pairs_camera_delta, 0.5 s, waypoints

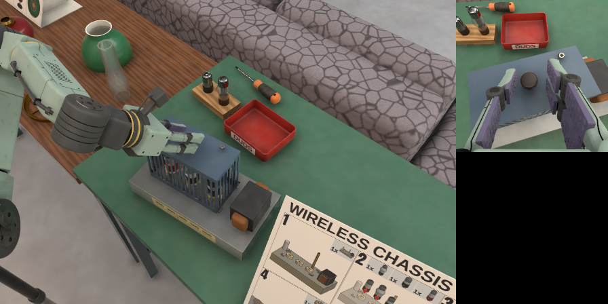R -87 -33 775, 54 4 84, 66 60 -45, 38. Base. Camera 833, -2 -59 -81

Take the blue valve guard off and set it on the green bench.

position x=+0 y=+9 z=+9 rotation rx=-1.7 ry=-2.1 rz=-0.6 | base forward=+0 left=+0 turn_left=+0.0
